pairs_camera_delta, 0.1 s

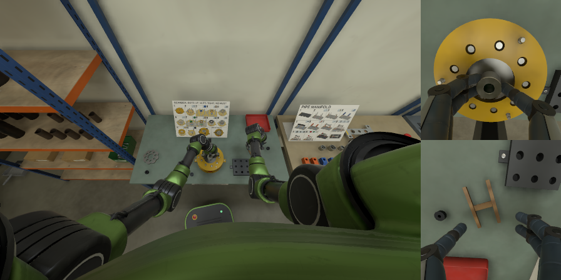R 321 46 1021, 0 50 87, -99 14 -9, 80, tips 0 -49 145, 12 48 147, -12 48 146. L 0 119 997, -1 50 87, 100 4 -2, 30, tips 0 23 144, 12 -24 146, -12 -24 146. Base. Head -11 60. Camera 1827, 0 -49 -87

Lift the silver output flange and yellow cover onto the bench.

R: position x=-13 y=+3 z=-1 rotation rx=+0.2 ry=-0.3 rz=-0.4 grip=+1 thumb thumb_x=+0 thumb_y=+0 thumb_z=+0 index index_x=+0 index_y=+0 index_z=+0 middle middle_x=+0 middle_y=+0 middle_z=+0 | L: position x=+0 y=-15 z=-25 rotation rx=+0.1 ry=+0.1 rz=-0.2 grip=-15 thumb thumb_x=+0 thumb_y=-33 thumb_z=-17 index index_x=+0 index_y=+28 index_z=-11 middle middle_x=+0 middle_y=+29 middle_z=-11 | base forward=+0 left=+0 turn_left=+0.0
